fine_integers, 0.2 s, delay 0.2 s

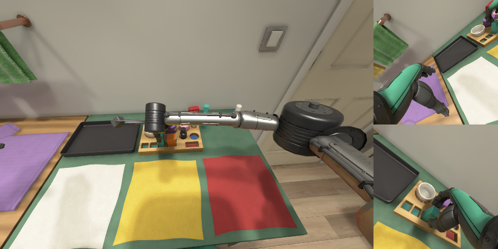R 518 64 868, 5 1 -100, 100 1 5, 38, tips 15 20 125, 24 73 125, 6 73 125, -10 40 66, -22 39 59. L 330 432 1010, -1 1 -100, -100 0 1, 96, tips 15 12 123, 21 -106 124, 4 -106 125, -13 -107 122, -28 -104 102. Base. Head -5 36. Camera 150 -7 1280, 71 -7 -70, -9 -100 1
51784,6355,86798,21912,22139,719,3836,1483,1998,12459,2390,7342,12532,599,7325,12526,-970,4006,6563,-2172,3868,5905,33004,43168,100951,-22194,22210,172,9600,1506,1200,12308,2110,-10568,12423,397,-10621,12529,-1254,-10690,12154,-2815,-10438,10222,0,0,0,-874,6296

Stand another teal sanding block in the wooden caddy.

51801,6271,88542,21911,22140,718,3847,1495,1988,12461,2387,7350,12529,595,7333,12523,-972,4010,6580,-2157,3868,5913,33002,43159,100953,-22193,22210,174,9600,1506,1200,12308,2110,-10568,12423,397,-10621,12529,-1254,-10690,12155,-2815,-10438,10222,1,0,0,-873,6281
